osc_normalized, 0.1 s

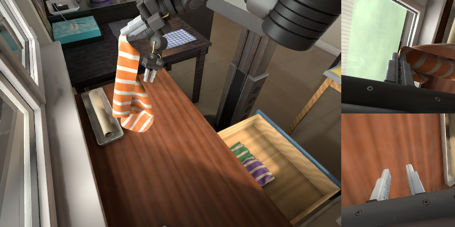R 466 -203 911, 47 16 -87, 88 -3 47, 31. L 625 75 1345, 81 -35 -47, -49 3 -87, 2. Camera 783 602 1606, -32 -57 -76, -86 51 -1

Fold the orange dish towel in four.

[0.000, 0.000, 0.000, 0.000, 0.000, 0.000, 0.44, 0.000, 0.000, 0.000, 0.000, 0.000, 0.000, 1.00]
